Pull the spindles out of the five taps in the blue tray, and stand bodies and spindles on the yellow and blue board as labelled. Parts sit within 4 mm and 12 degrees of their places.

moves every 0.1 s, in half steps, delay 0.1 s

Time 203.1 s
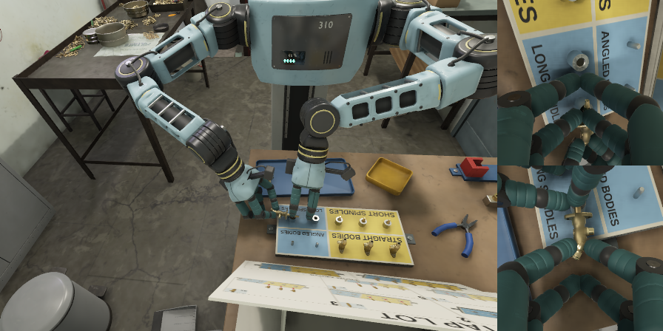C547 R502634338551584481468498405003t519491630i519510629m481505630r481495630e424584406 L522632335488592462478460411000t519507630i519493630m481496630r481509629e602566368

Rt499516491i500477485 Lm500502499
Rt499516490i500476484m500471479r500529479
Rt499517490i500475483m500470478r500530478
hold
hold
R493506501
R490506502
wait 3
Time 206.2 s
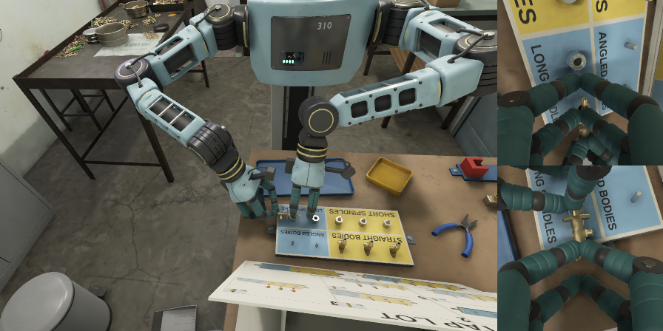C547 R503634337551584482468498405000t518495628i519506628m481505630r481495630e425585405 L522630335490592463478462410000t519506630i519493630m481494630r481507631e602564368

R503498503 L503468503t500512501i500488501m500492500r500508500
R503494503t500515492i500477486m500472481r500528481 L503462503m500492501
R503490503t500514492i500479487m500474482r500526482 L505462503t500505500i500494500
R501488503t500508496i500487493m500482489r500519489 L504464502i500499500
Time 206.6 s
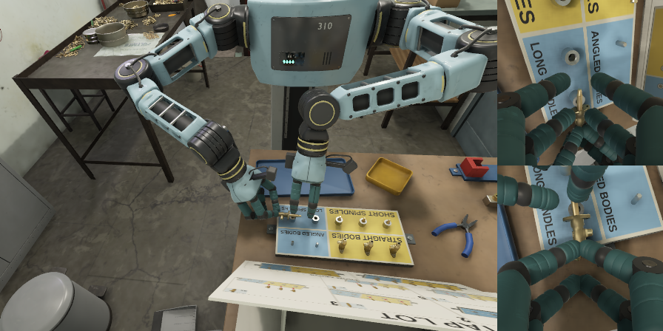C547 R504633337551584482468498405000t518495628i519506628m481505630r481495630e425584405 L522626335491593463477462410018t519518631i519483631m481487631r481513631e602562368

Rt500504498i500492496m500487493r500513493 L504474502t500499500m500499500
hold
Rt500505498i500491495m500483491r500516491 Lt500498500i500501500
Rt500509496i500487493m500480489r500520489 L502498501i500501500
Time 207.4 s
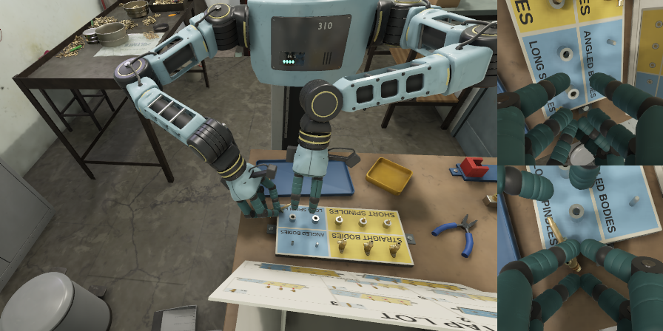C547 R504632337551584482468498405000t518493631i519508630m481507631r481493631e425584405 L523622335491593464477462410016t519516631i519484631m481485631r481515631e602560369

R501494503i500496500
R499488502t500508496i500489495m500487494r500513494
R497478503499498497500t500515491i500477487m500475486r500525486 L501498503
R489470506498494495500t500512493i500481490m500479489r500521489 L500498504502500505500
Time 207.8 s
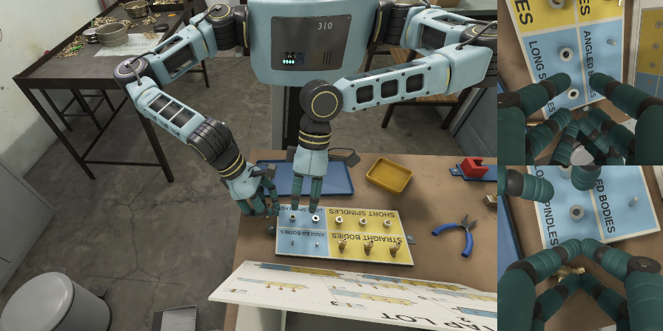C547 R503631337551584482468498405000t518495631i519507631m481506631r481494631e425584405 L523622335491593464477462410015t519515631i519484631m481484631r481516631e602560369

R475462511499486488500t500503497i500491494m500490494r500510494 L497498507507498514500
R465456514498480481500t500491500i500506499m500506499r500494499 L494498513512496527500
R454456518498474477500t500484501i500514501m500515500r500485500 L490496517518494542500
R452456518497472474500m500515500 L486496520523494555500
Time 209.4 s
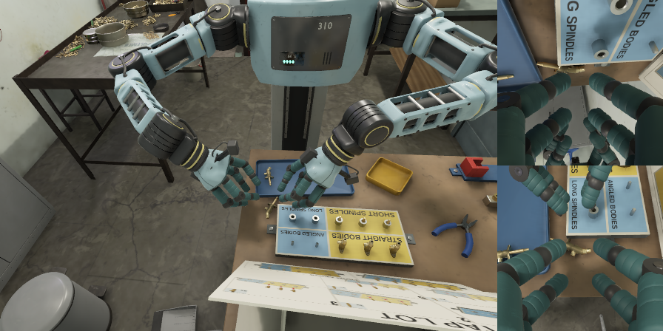C547 R493619341569572493489500401022t518481631i519519631m481519631r481481631e419583413 L515623340440579487501485401014t519515631i519484631m481484631r481516631e621576373

hold
R503500503
R502500505
hold
hold
R501500503
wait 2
Rt500503500i500497500m500497500r500502500 L506490501
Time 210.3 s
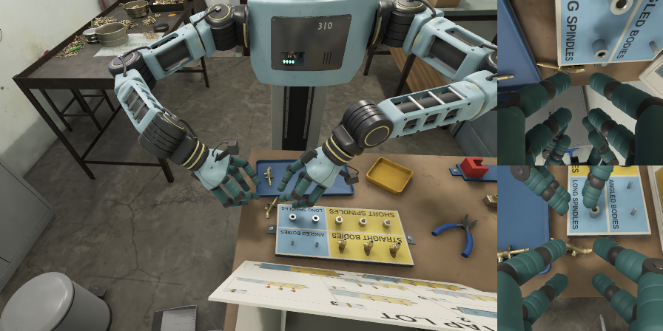C547 R493619342569572493489500401022t518481631i519519631m481519631r481481631e419583413 L515623340440579487501485401014t519515631i519484631m481484631r481516631e621576373

Rt500505500i500494500m500495500r500505500 L515478500502498501500
R504498502505504503500t500505500m500495500 L530462501509492509500
R507498503514512504500t500505500i500494500m500495500r500505500 L547454502520484518500
R514498504535528510500t500505500i500494500m500495500r500505500 L565458503545468536500
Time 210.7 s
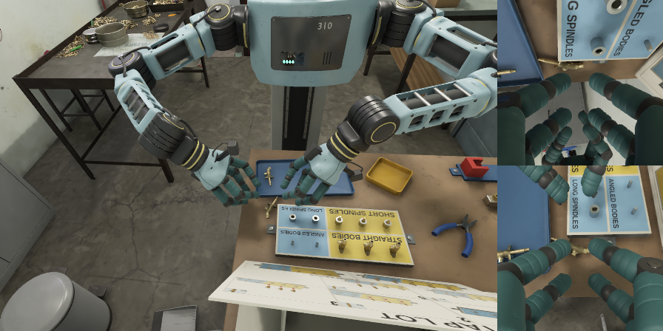C547 R493619342569572493488501401013t518485631i519514631m481515631r481485631e419583413 L518619340438578488503487401014t519515631i519484631m481484631r481516631e622575374

R522496506557544515500t500505500i500494500m500495500r500505500 L578468508570452554500
R526496506576562522500t500505500i500494500m500495500r500505500 L590478511593444565500
R531494504587574527500t500505500i500494500m500495500r500505500 L595484513608442572500
R532496506590584535500t500505500m500495500r500505500 L597486514621448572500
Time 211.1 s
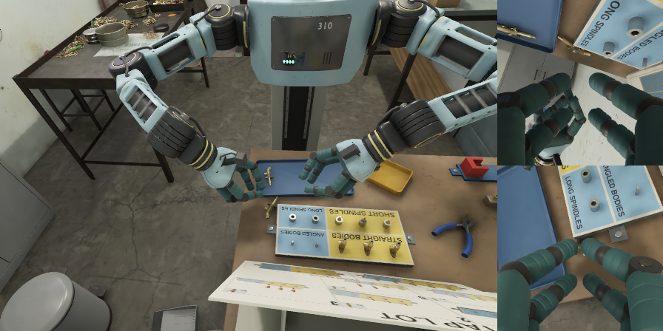C547 R496619342562578500465528411000t518491631i519508632m481510631r481490631e421581409 L529614342421561497525527407014t519515631i519485631m481484631r481516631e636580382

R532496506590588539500m500495500r500505500e552460436 L595488513628456571500
R531498505585592546500t500504498i500494497m500496498r500504498e558460437 L593490512633470566500e542542566
R529502505581594549500t500505498i500492497m500494498r500506498 L590490511630480562500
R525508503574596554500m500494497 L575490509612490552500
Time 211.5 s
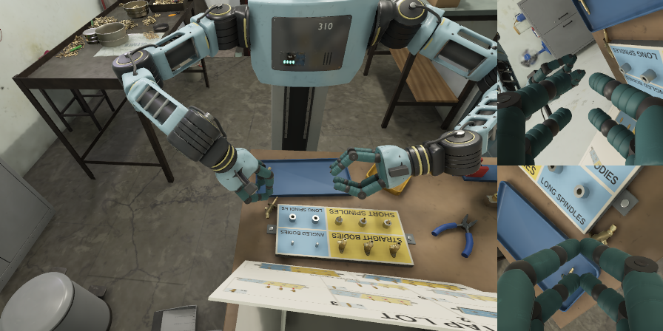C547 R500619343548587515424549458000t518494631i519506632m481506631r481493631e429576399 L543612344404528507522586453014t519515631i519485631m481484631r481516631e647588396

R522516501570596559500i500493497 L557490505586496542500
R518522499562596562500r500505498 L535494505555500528500
R516524499555590561500
R513524500542574552500
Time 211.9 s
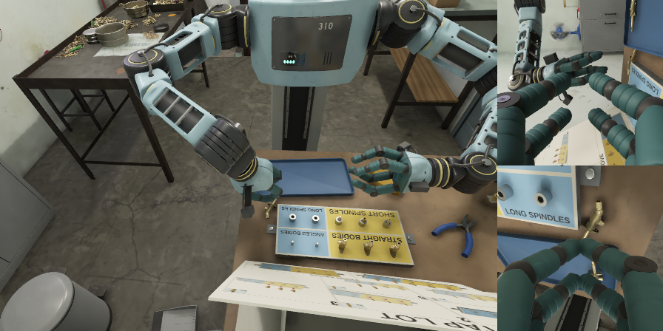C547 R504622343531590529405527519000t518494631i519506632m481506631r481493631e439572390 L552610345401502511502600497014t519515631i519485631m481484631r481516631e649591401

R513524501530554540500i500494497 L501498503
R511520501515532525500t500504498
R506516501508516512500
R504510502t500503498i500494497m500495498
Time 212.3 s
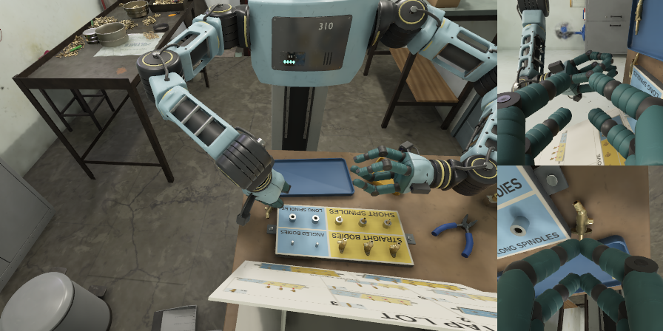C547 R505626343521591536412501548000t518494631i519506632m481506631r481493631e448571386 L552610345401500511500600500014t519515631i519485631m481484631r481516631e649592401

hold
hold
Rr500504498
Ri500495498
Rt500503499m500496498
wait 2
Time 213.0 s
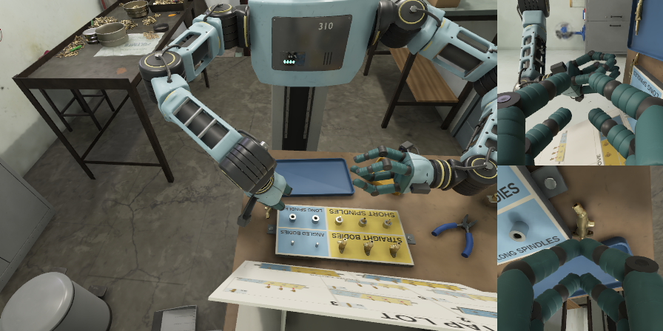C547 R506627343521591537413500549000t518493631i519506631m481506631r481493631e449572385 L552610345401500511500600500014t519515631i519485631m481484631r481516631e649592401

Rr500504498 L497500503
R497498503t500502499i500496498
L497498503
Ri500496497 L497498503
Rm500496498
hold
Ri500496498
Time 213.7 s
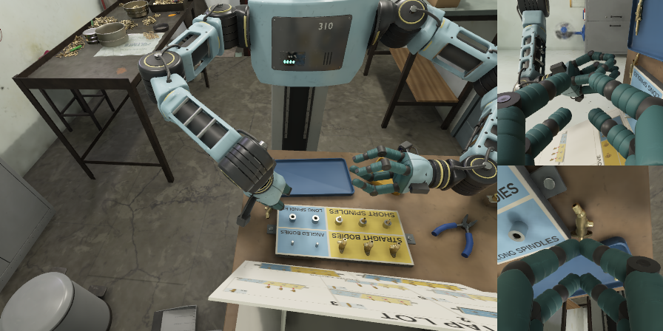C547 R505627343521591537413500549000t518493631i519506631m481506631r481493631e449572385 L552610345401500511500600500014t519515631i519485631m481484631r481516631e649592401

hold
R498504504r500503498
R497516503
R496526505500502500500
R496532505
R496532505
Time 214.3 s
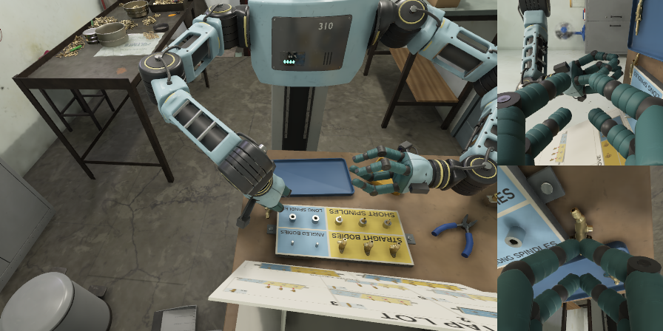C547 R505629343521591537413500550000t518493631i519506631m481506631r481493630e449573385 L552610345401500511500600500014t519515631i519485631m481484631r481516631e649592401

R498528504
R497518501
R497510501m500497498
R493504501
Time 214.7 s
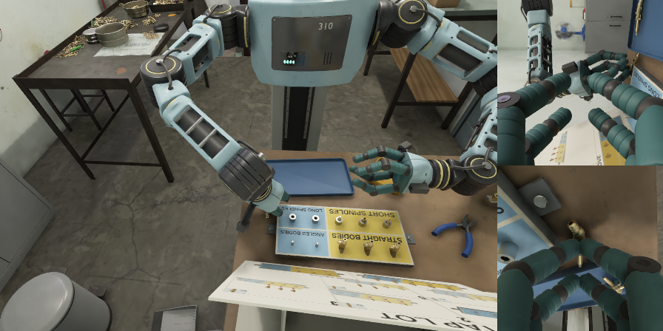C547 R505633343521591537413500550000t518493631i519506631m481506631r481493630e449575385 L552610345401500511500600500014t519515631i519485631m481484631r481516631e649592401

R486502502
R479500501
R475500502t500505497i500491496m500492496r500508496
R473500501t501504498i500493497m500494498r500506498
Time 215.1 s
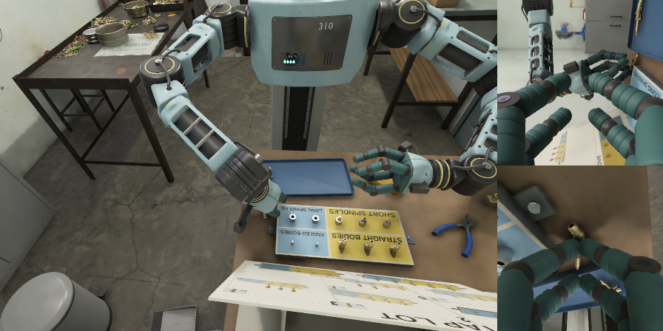C547 R503634343521591537413500550000t518493631i519506631m481506630r481493630e448575386 L552610345401500511500600500014t519515631i519485631m481484631r481516631e649592401

R473500501
R473500501t500504499i500492497m500494498
R473500501t500505499r500506498
R477500502
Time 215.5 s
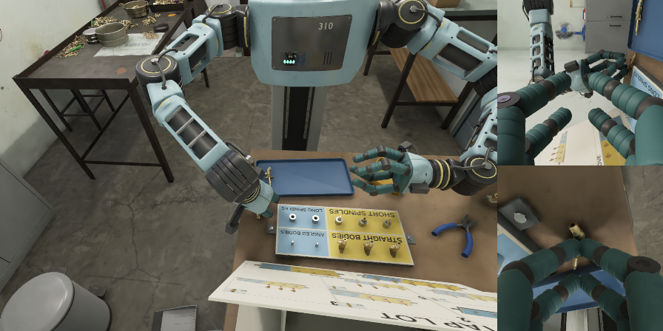C547 R499634343521591537413500550000t518493631i519506631m481506630r481493630e446575387 L552610345401500511500600500014t519515631i519485631m481484631r481516631e649592401

R481500502i500491497
R488494501t500506498i500489497m500492497r500508497
R493486501t500507498i500489496m500491497
R497476501t500505498i500492497m500494498r500506498
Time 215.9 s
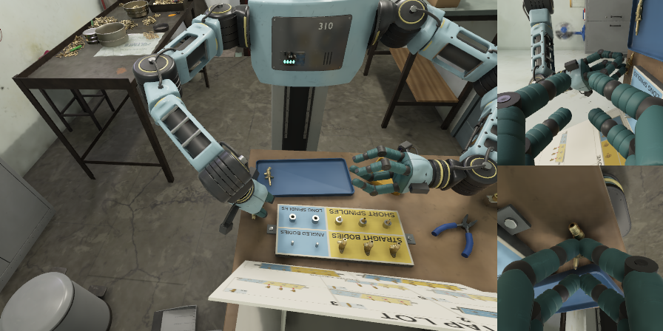C547 R496633343521591536413500550000t518494631i519505632m481506631r481494631e444575388 L552610345401500511500600500014t519515631i519485631m481484631r481516631e649592401

R497466501t500496499i500502498m500503499r500497499
R496458498t500487499i500514499m500514500r500487500
R495454496t500484500i500517499m500517500r500484500
R494454495
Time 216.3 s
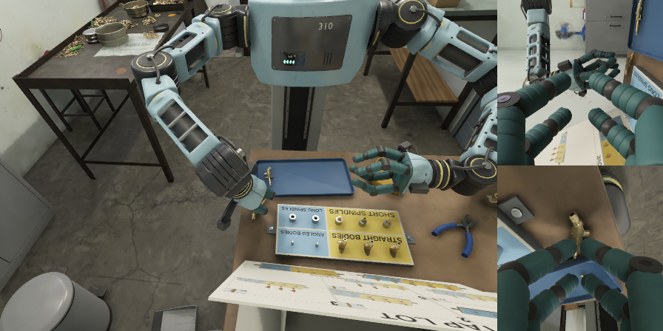C547 R496628342521591536413500550008t518487631i519511631m481512631r481488631e444573388 L552610345401500511500600500014t519515631i519485631m481484631r481516631e649592401

R494456493i500509500
R495464496e509478495
hold
hold
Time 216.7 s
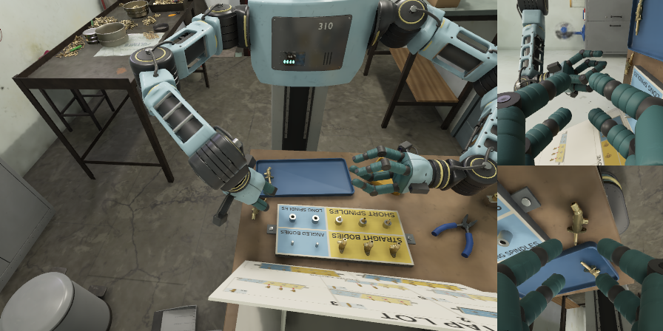C547 R495622341521591537413500550029t518477631i519523631m481523631r481477631e444570387 L552610345401500511500600500014t519515631i519485631m481484631r481516631e649592401

R499494502
hold
hold
hold
Rt500498501i500502501m500502501r500498501
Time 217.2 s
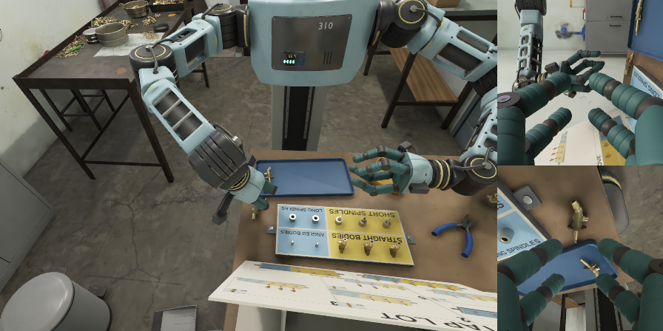C547 R495621341521591537413500550030t518477631i519523631m481523631r481477631e445568387 L552610345401500511500600500014t519515631i519485631m481484631r481516631e649592401

Rt500487503i500513503m500513503r500487503
Rt500475503i500528503m500528503r500472503
Rt500466500i500534501m500535501r500465501
Rt500469497i500533497m500533497r500467497
Rt500479496
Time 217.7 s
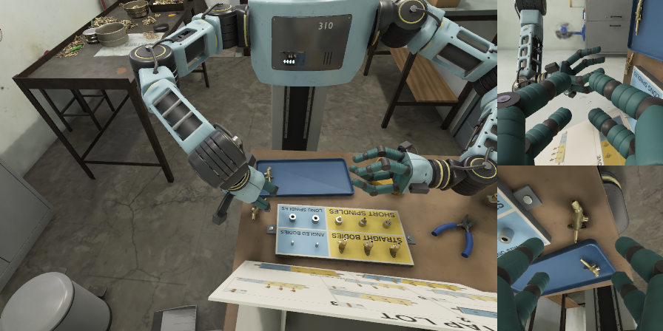C547 R495621341521591537413500550074t518455635i519544635m481544635r481456635e445568387 L552610345401500511500600500014t519515631i519485631m481484631r481516631e649592401

Ri500512497
Rr500495499
hold
R499500502t500512500i500488500m500488500r500512500
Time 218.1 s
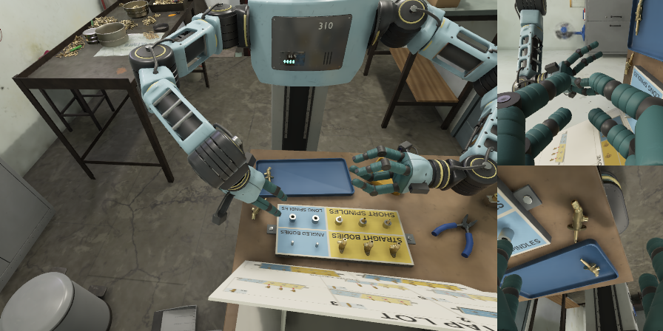C547 R495621341521591537413500550112t518434631i519565631m481565631r481434631e445568387 L552610345401500511500600500014t519515631i519485631m481484631r481516631e649592401

R499502502r500512500
R499504502501500498500t500512500i500488500m500488500r500511500
R499508502501502498500t500511499i500490499m500489499r500510499
R499508502503502497500t500512497i500489499m500489499r500511500
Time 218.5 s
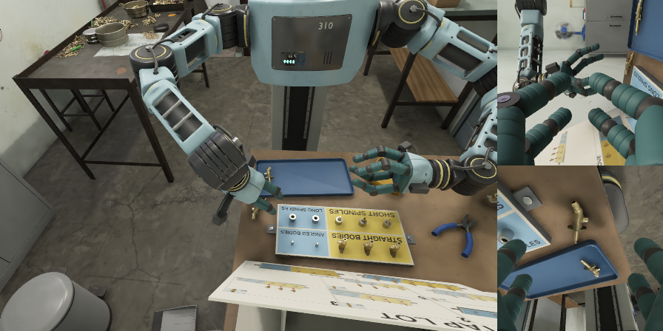C547 R495622341522590537413500550091t518447631i519553631m481553631r481446632e445569387 L552610345401500511500600500014t519515631i519485631m481484631r481516631e649592401

R499510502503504497500t500512492i500489494m500489493r500511496
R501510503t500517484i500487488m500487487r500511490
R501512503503504499500t500515484i500483483m500483483r500515484
R501512503503504499500t501512487i500486485m500486485r500515484
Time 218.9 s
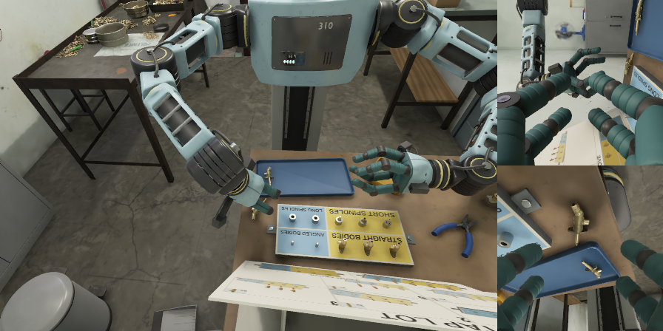C547 R495623341523589538414501551058t517465620i519539625m481539624r481459626e445570387 L552610345401500511500600500014t519515631i519485631m481484631r481516631e649592401

R499512502503504497500t501508492i500489488m500489489r500512487
R499510502t500508496i500492493m500492493r500509491
R499510502503502497500t500509498i500492496m500492496r500508495
R501510503503502497500t500508499i500491498m500491498r500508497
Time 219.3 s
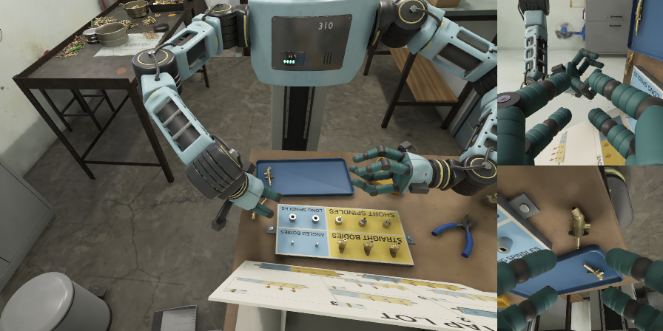C547 R496625341525589539415501553032t519477610i519525611m481525611r481474611e445571387 L552610345401500511500600500014t519515631i519485631m481484631r481516631e649592401

R501512503503502497500i500492498m500494499r500509498
R501512503503504497500t500503499i500499498m500495498r500502498
R499512502t500501500i500497500m500497500r500504500
R498510504503504497500t500502499i500497499m500497499r500502499
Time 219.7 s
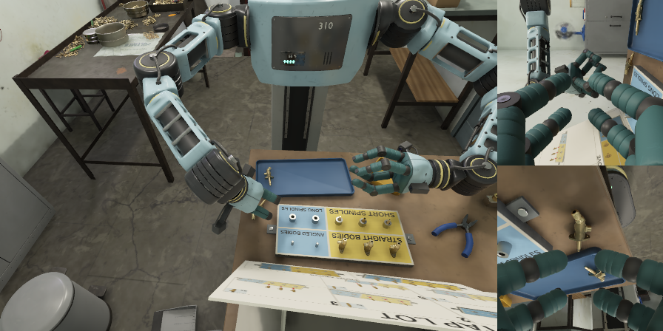C547 R496627341527587541416501554019t519484609i519519609m481518609r481481609e446572387 L552610345401500511500600500014t519515631i519485631m481484631r481516631e649592401

R500510504t500500501i500497500m500499500r500503500
R501510503503502497500t500502499i500498499m500498499r500502499
R501512503503502497500t500499500i500500501m500500501r500501500
R499512502503504497500
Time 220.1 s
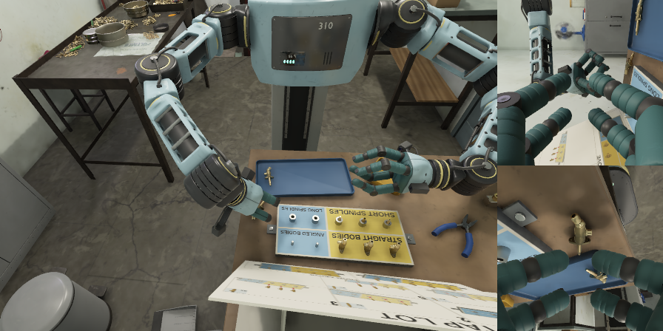C547 R496629341529586542417501555015t519485609i519516608m481516608r481483609e446574387 L552610345401500511500600500014t519515631i519485631m481484631r481516631e649592401

R499512502503504497500i500500501
R499510502
R499510502503502497500
R499510502503502499500
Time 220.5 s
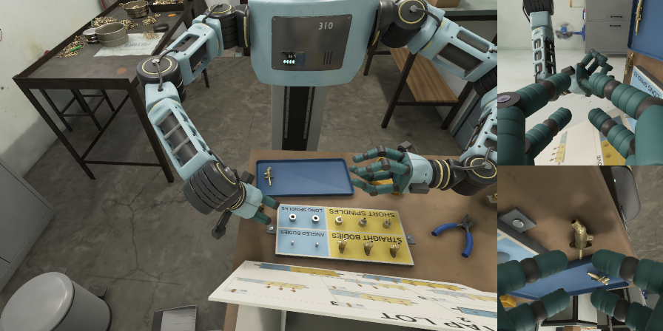C547 R496631341531585543418501557016t519484609i519516609m481516609r481484609e447575387 L552610345401500511500600500014t519515631i519485631m481484631r481516631e649592401

R499508502503502499500
hold
hold
hold
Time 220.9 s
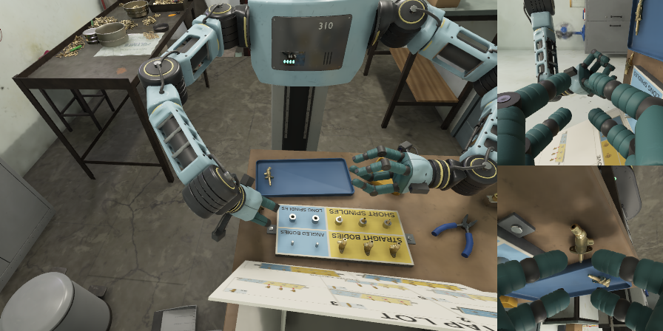C547 R496632341531584544418500558016t519484609i519516609m481516609r481484609e447576386 L552610345401500511500600500014t519515631i519485631m481484631r481516631e649592401

R503508508500502500500
R507518514501502498500
R508524517
R508526517
R507524514
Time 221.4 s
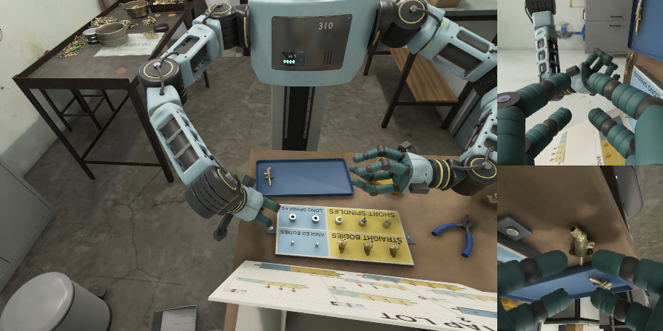C547 R497634342532584544419500558016t519484609i519516609m481516609r481484609e447577387 L552610345401500511500600500014t519515631i519485631m481484631r481516631e649592401

R506520511
R505514509
R502508505
hold
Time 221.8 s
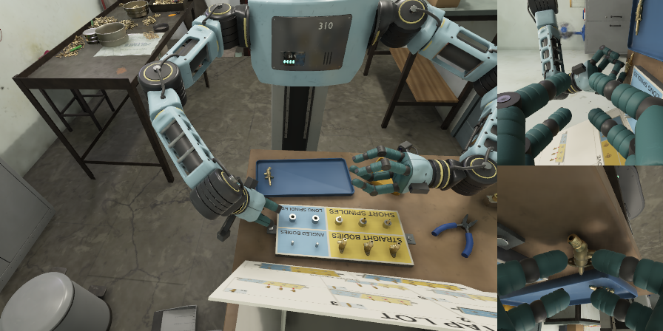C547 R498638344532584544419501558016t519484609i519516609m481516609r481484609e446579387 L552610345401500511500600500014t519515631i519485631m481484631r481516631e649592401

hold
Rt500505501i500495500m500495500r500505501
hold
Rt500505500i500495499m500495499r500505500
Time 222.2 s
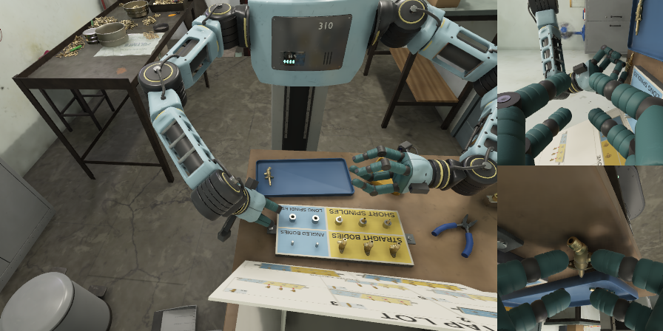C547 R498638344532584544419501558013t519486609i519514609m481515609r481485609e446579387 L552610345401500511500600500014t519515631i519485631m481484631r481516631e649592401

Rt500505500i500495500m500495500r500505500
Rt500505500i500495500m500495500r500505500
Rt500505500i500495500m500495500r500505500
Rt500505500i500495500m500495500r500505500
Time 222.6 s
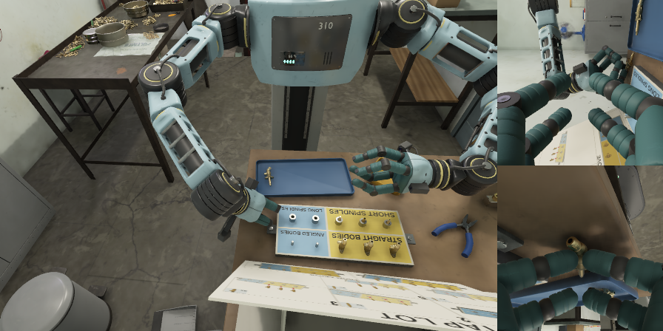C547 R498638344532584544419501558001t519492609i519509609m481509609r481491609e446579387 L552610345401500511500600500014t519515631i519485631m481484631r481516631e649592401

Rt500501499i500498499m500499499r500501499
Rt500503497i500495496m500498497r500502497
Rt500504495i500493493m500496495r500504495
Rm500495496r500505496
Rt500505496i500492494m500495497r500505497
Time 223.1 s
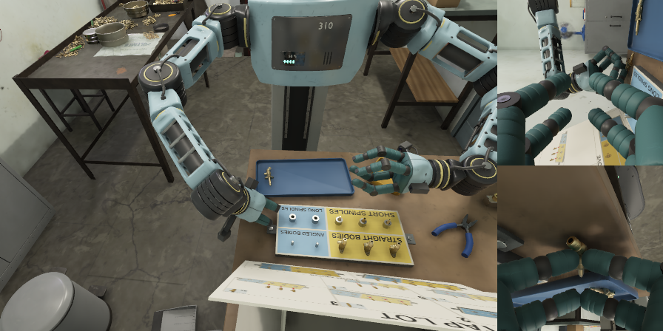C547 R498638344532584544419501558001t519492610i519509610m481506608r481493608e446579387 L552610345401500511500600500014t519515631i519485631m481484631r481516631e649592401

hold
hold
Rt500505497i500493495m500496498r500504498
Rt500503498i500495497m500498499r500502499
Rm500499499r500501499
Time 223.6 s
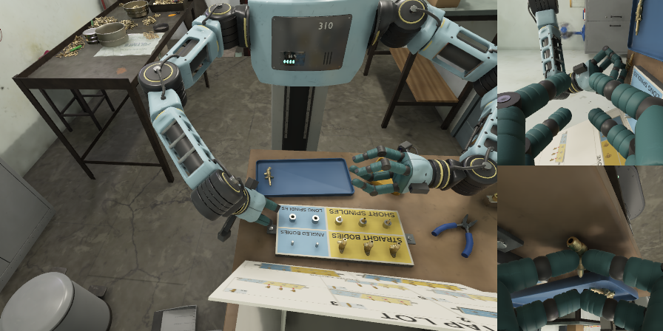C547 R498638344532584544419501558001t519492609i519509609m481506608r481494608e446579387 L552610345401500511500600500014t519515631i519485631m481484631r481516631e649592401

hold
hold
R499496502t500503499m500498499
R499490502
R501470503500504500500
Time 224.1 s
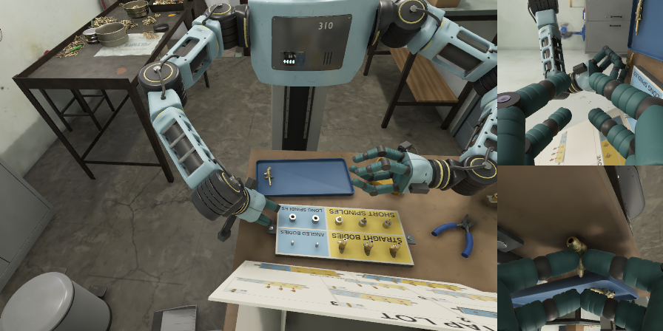C547 R498638344532584544419501558001t519492610i519509610m481506608r481493608e446579387 L552610345401500511500600500014t519515631i519485631m481484631r481516631e649592401

R505448504499508502500
R521426507497524503500
R541412510496542505500 L499500502
R569410517495564506500 L495502502
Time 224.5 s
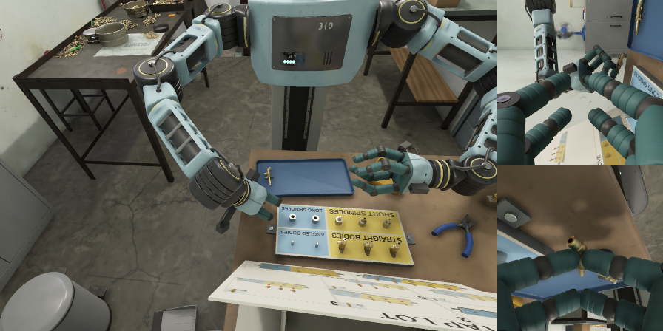C547 R500630344534585541423500564001t519492610i519509610m481506608r481493608e444576388 L552610345401500511500600500014t519515631i519485631m481484631r481516631e649592401

R591414522496580505500t500503497r500503498 L493504501
R607426525497590501500t500504497i500494496m500497498 L489508499
R618436526497594497500i500493496m500496498r500504498e480458515 L487510499
R624450527500594491500t500505497i500493495m500496497r500504497 L485510500
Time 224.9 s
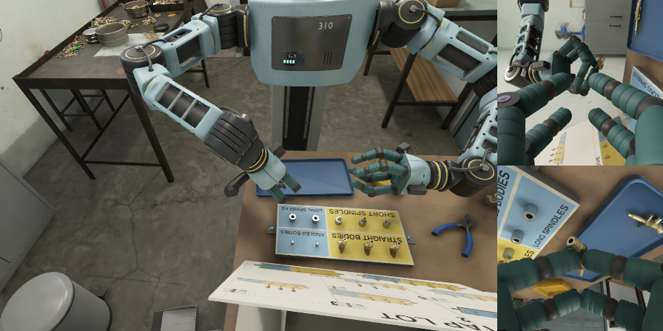C547 R514618346544587522456500590001t519492610i519509610m481506608r481494608e438570391 L551611345401500511500600500014t519515631i519485631m481484631r481516631e648592400

R622460528501590487500i500492494m500495497r500505497 L485510500
R603472526502576486500 L488508501
R578480521502556486500t500505496 L491506500
R549488514501534489500
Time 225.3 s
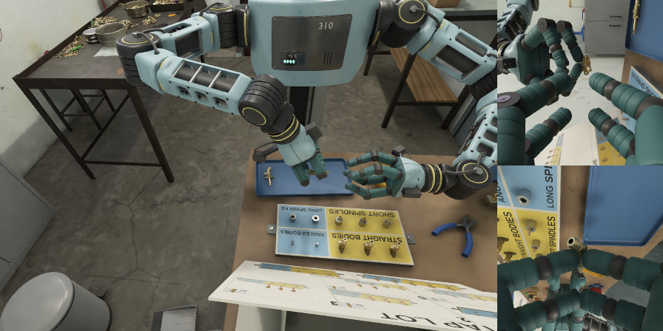C547 R532612349553585499500501600001t519492610i519509610m481506608r481494608e438564392 L549613345401500511500600500014t519515631i519485631m481484631r481516631e647594399

R525494507501518494500
Rt500504497i500493495m500496498r500504498
Rt500503498i500494496m500498499r500502499
Ri500495497m500499499r500501499
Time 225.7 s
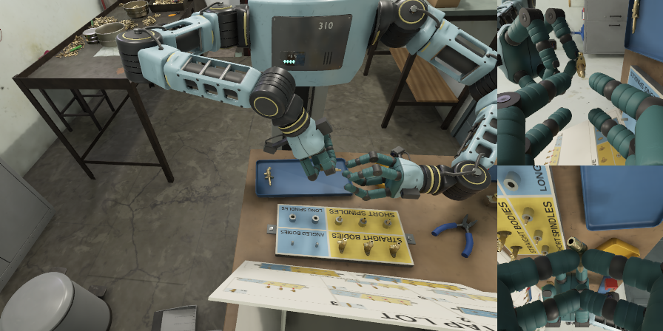C547 R537611350555583493511500599001t519492610i519509610m481506608r481494608e439562391 L549613344401500511500600500014t519515631i519485631m481484631r481516631e647594399

hold
L497498503
Ri500495496 L488502503500500504500
L479504503500500509500
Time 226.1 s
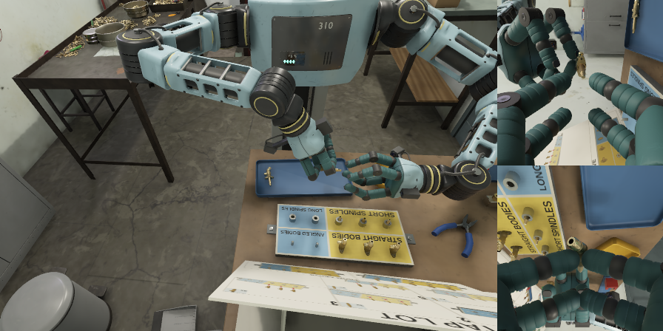C547 R537611350555583493511500599001t519492610i519509610m481506608r481493608e439562391 L548613344401500511500600500014t519515631i519485631m481484631r481516631e647594399

L471504504502500510500
L471502504
L473500505
L478500505
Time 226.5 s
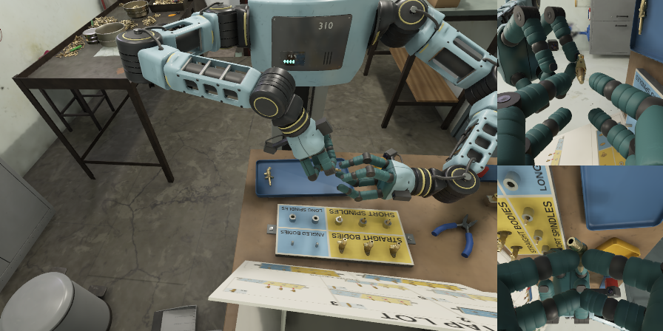C547 R537611350555583493511500599001t519492610i519509610m481506608r481493608e439562391 L545614345401496511496600501014t519515631i519485631m481484631r481516631e645596398

L485498504
hold
hold
hold
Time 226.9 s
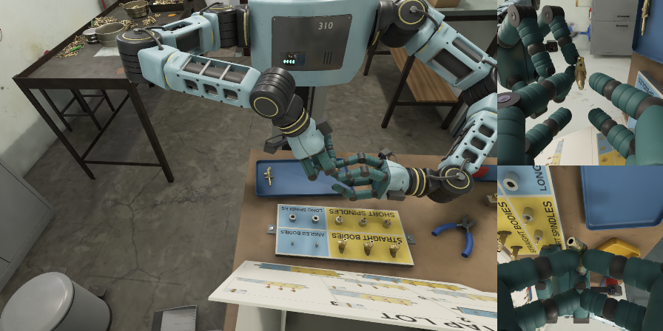C547 R537611350555583493511500599001t519492610i519509610m481506608r481493608e439562391 L542613345401495511495600501014t519515631i519485631m481484631r481516631e644597397

L498500504t500495500i500505500m500505500r500495500
hold
Lt500495500m500505500
Lt500495500i500505500m500505500r500495500
Lt500495500i500505500m500505500r500495500
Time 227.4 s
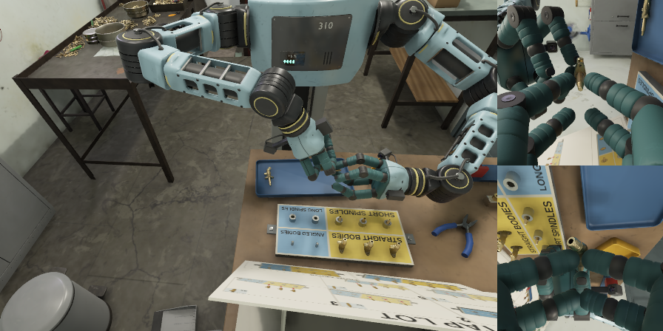C547 R537611350555583493511500599001t519492610i519509610m481506608r481493608e439562391 L542614345401495511495600501006t519510631i519489631m481488631r481512631e644597397

Lt499500500i500500501m500505500r500495500
Li500499500m500505500r500495500
Lt500496498i500506497m500504498r500497498
Lt500491497i500512495m500508496r500492496
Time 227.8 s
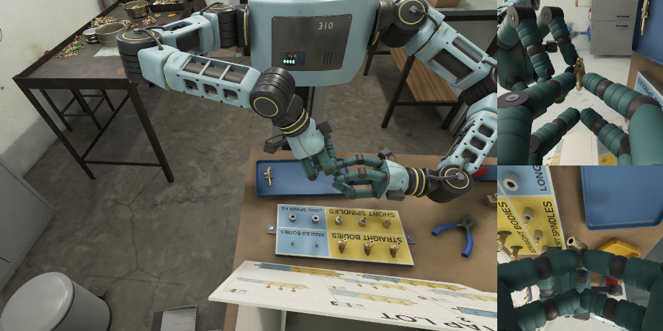C547 R537611350555583493511500599001t519492610i519509610m481506608r481493608e439562391 L542614345401495511495600501004t518510632i519489632m481493631r481507631e644597397

Lt500488495i500517492m500513492r500487492
L499498502r500487493
hold
Lm500512494
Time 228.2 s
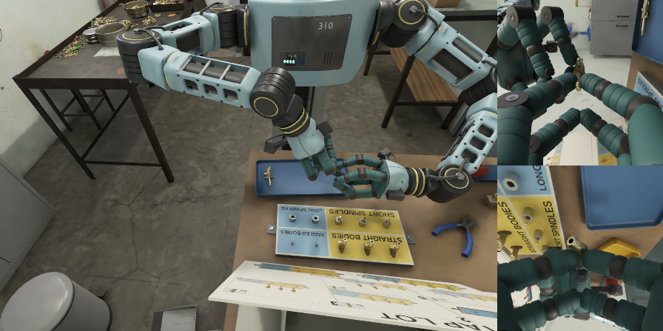C547 R537611350555583493511500599001t519492610i519509610m481506608r481493608e439562391 L542614345401495511495600501001t518507631i519490631m481495630r481506630e644597397

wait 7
Rt500501499i500497498m500499499r500501499
Rt500500499i500500501m500500499r500499500
Rt500498500i500502500m500502500r500498500
Rt500495500i500505500m500504500r500496500
